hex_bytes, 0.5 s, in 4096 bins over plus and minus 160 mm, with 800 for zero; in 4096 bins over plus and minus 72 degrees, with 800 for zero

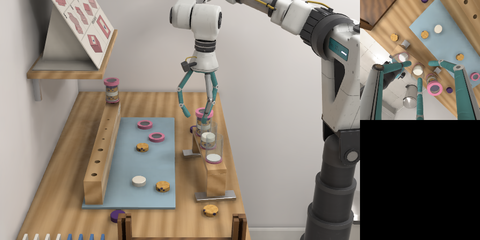R 68 645 1372, -4 100 -3, -31 1 95, 56, tips 0 -34 199, 29 17 199, -30 17 200. Base. Camera 868, 1 43 90, 100 -1 0

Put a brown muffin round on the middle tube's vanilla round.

BB26DEC7C7F47C87BAADA800800800800800800800800800800800800
